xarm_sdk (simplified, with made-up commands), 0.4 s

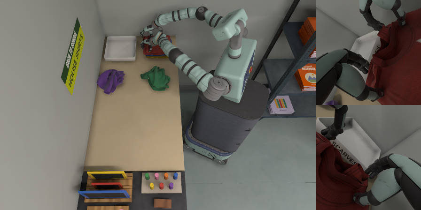R 753 -197 872, 15 7 -99, 89 42 17, 44, tips 13 11 104, 18 68 105, 3 68 105. L 692 -85 871, 15 8 -98, -98 11 -14, 44, tips 13 -11 104, 18 -67 105, 3 -68 106. Base. Camera 39 992 2129, 24 -46 -86, -90 -45 -1
right.set_servo_cartesian([752.9, -197.5, 871.9, 170.2, -0.1, 115.4])
right.set_gripper_position(466)
right.move_thumb(12.8, 10.9, 104.4)
right.move_index(17.7, 67.6, 105.4)
right.move_middle(3.4, 67.9, 104.8)
left.set_servo_cartesian([692.1, -85.0, 870.5, -171.8, 5.7, -95.7])
left.set_gripper_position(467)
left.move_thumb(12.8, -10.8, 104.4)
left.move_index(17.7, -67.4, 105.3)
left.move_middle(3.3, -67.9, 105.6)
base.move(0.0, 0.0, 0.0)

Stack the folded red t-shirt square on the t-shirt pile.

right.set_servo_cartesian([766.4, -191.2, 874.8, 161.4, -0.4, 115.5])
right.set_gripper_position(464)
right.move_thumb(12.8, 10.4, 104.2)
right.move_index(17.8, 68.4, 105.2)
right.move_middle(3.5, 67.7, 105.2)
left.set_servo_cartesian([706.2, -80.3, 873.2, -164.3, 10.6, -95.6])
left.set_gripper_position(468)
left.move_thumb(12.9, -10.8, 104.6)
left.move_middle(3.5, -67.8, 105.6)
base.move(0.1, 0.0, 0.0)
